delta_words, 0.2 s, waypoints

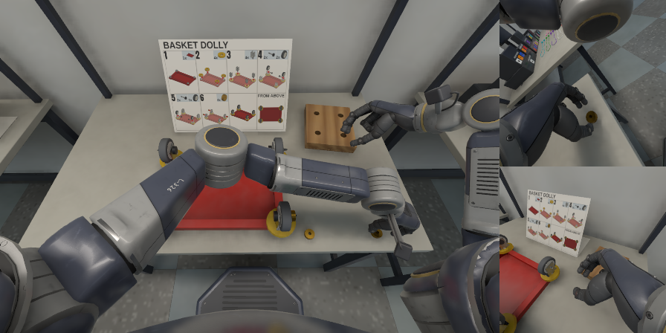R 258 405 355, -57 82 -10, -17 0 99, 29, tips 15 25 125, 24 69 125, 6 69 125, -10 40 66, -22 39 60. L 353 556 158, 0 100 0, -100 0 0, 41, tips 15 -19 124, 24 -74 126, 7 -75 126, -10 -40 66, -21 -39 59. Base. Head 0 57. Camera 598, 0 84 54, 100 0 0

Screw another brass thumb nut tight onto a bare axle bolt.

R open 1t500500500i500500500m500501500r500500499l500500499 L down 8 tipaway 0 close 1t500500500i500500500m500500500r500500500l500500500 B500500500
